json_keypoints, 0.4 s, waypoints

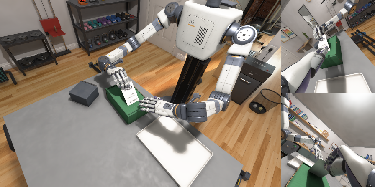R 594 -73 154, 8 85 -53, 5 53 85, 0, tips 15 40 123, 21 51 125, 4 52 124, -12 48 121, -27 50 109. L 567 140 92, 0 -23 -97, -24 94 -23, 30, tips 55 -104 75, 27 -143 97, 4 -153 102, -17 -145 97, -40 -123 85. Base. Camera 930 329 655, -51 -45 -73, -72 69 8
{"right": {"points": [584.7, -174.4, 217.1, 593.6, -78.2, 145.2, 594.6, -67.7, 162.2], "thumb": [15.3, 40.4, 123.3], "index": [21.2, 51.4, 125.3], "middle": [4.2, 52.3, 124.4], "ring": [-12.1, 47.7, 120.8], "little": [-27.0, 49.6, 109.4]}, "left": {"points": [566.5, 167.5, 209.0, 561.0, 163.1, 86.6, 573.0, 116.0, 98.0], "thumb": [55.2, -103.5, 74.7], "index": [26.9, -143.4, 96.8], "middle": [4.1, -153.5, 101.9], "ring": [-17.5, -145.3, 97.1], "little": [-39.5, -122.9, 85.3]}, "base": [0.0, 0.0, 0.000]}

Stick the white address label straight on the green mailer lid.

{"right": {"points": [583.8, -189.3, 197.8, 592.6, -93.1, 125.9, 593.6, -82.6, 142.9], "thumb": [16.2, 46.7, 121.2], "index": [20.0, 45.4, 123.3], "middle": [4.4, 48.7, 122.6], "ring": [-12.1, 47.5, 120.7], "little": [-27.1, 49.6, 109.4]}, "left": {"points": [566.5, 167.4, 209.0, 561.0, 163.1, 86.6, 573.0, 115.9, 98.0], "thumb": [56.0, -103.8, 74.5], "index": [26.9, -143.5, 96.6], "middle": [4.0, -153.1, 102.2], "little": [-39.5, -123.0, 85.2]}}
